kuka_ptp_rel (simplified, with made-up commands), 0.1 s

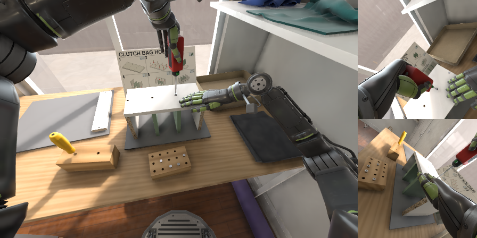R joints 52 39 -38 101 90 -74 -32, 480 -102 137, 7 23 -97, 23 94 24, 30, tips 55 104 74, 27 143 97, 4 154 101, -18 145 97, -40 123 85. L joints 116 19 -88 77 84 -79 50, 564 19 340, 2 -3 -100, -98 21 -2, 25, tips 40 -28 121, 16 -73 125, 3 -63 123, -12 -62 122, -28 -64 109. Torso joints 357. Base. Head 0 47. Camera 97 0 526, 68 0 -73, 0 -100 0

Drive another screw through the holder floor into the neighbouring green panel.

R: GRIP(15.2)
L: PTP_REL {A1 -0.06, A2 -0.01, A3 -0.02, A4 -0.02, A5 -0.05, A6 0.05, A7 -0.01}
L: GRIP(10.8)
L: SET_ring({ring_x 0.0, ring_y 1.0, ring_z -0.1})
